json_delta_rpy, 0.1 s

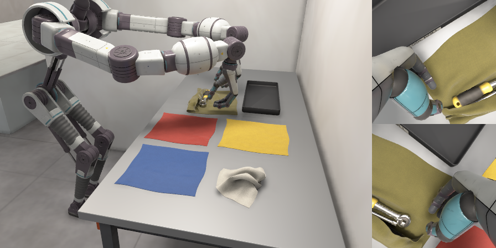R 849 -156 920, -69 -3 -72, 72 5 -69, 20, tips 21 38 153, 30 78 154, 6 78 154. L 843 91 926, -69 -5 -72, -72 -5 69, 14, tips 21 -34 153, 23 -83 155, 8 -55 93. Base. Camera 1040 -1446 1435, -22 87 -44, 97 24 0

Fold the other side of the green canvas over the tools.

{"right": {"position": {"x": 3.8, "y": 0.5, "z": 3.5}, "rotation": {"roll": 0.1, "pitch": -2.3, "yaw": 0.2}, "grip": 0.22, "thumb": {"thumb_x": 0.0, "thumb_y": -2.8, "thumb_z": 0.0}, "index": {"index_x": 0.0, "index_y": 3.5, "index_z": 0.0}, "middle": {"middle_x": 0.0, "middle_y": 3.5, "middle_z": 0.0}}, "left": {"position": {"x": 2.5, "y": 0.3, "z": 3.2}, "rotation": {"roll": 0.5, "pitch": -2.5, "yaw": 0.2}, "grip": 0.14}}
